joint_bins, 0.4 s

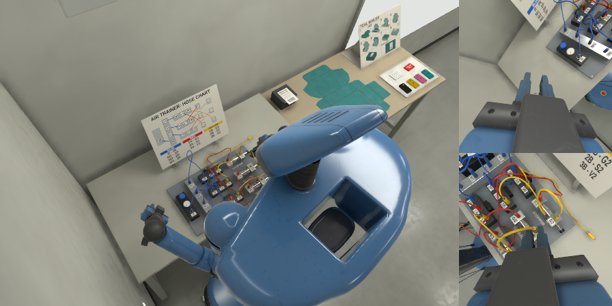R joints 35 -8 119 38 -103 -78, 413 -285 156, 40 45 -80, 80 -59 7, 11. L joints 32 -3 142 38 -109 -83, 432 283 306, 60 -31 -74, -79 -37 -49, 22. Torso joints 756. Base. Camera -129 447 1586, 37 -38 -85, -68 -74 4

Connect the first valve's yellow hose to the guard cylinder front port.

137 124 97 131 144 108 0 128 128 128 128 128 128 59 128 128 128 128
